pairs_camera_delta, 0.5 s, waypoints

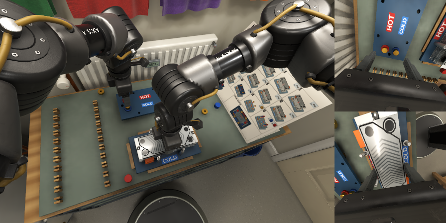R -10 102 562, -11 48 87, 32 85 -43, 75. L -162 -66 610, -12 47 87, 31 85 -42, 78. Base. Camera 638, 12 -47 -87

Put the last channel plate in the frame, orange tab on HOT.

R: position x=-1 y=+8 z=+14 rotation rx=+0.1 ry=+0.0 rz=+0.1 grip=+13 | L: position x=+0 y=+0 z=+0 | base forward=+0 left=+0 turn_left=+0.0
